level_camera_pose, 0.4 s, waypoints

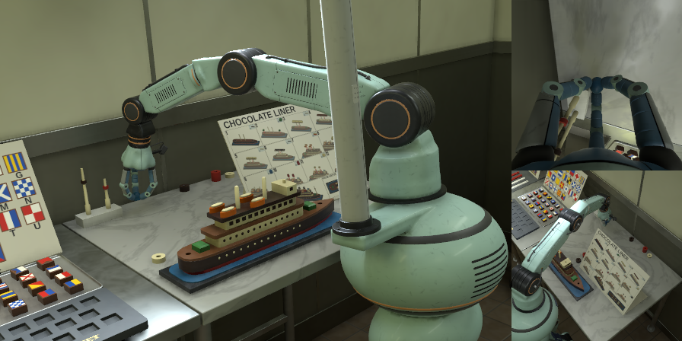R -368 551 1599, -18 98 10, 33 16 -93, 16, tips 0 -17 146, 14 8 146, -14 7 146. Base. Camera 1430, -2 30 95, 100 6 0
R408638650482598510533516407016t500500500i500500500m500500500 B500500500

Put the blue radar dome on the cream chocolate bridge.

R426615640488599510492510401001t500508496i488493494m512493494
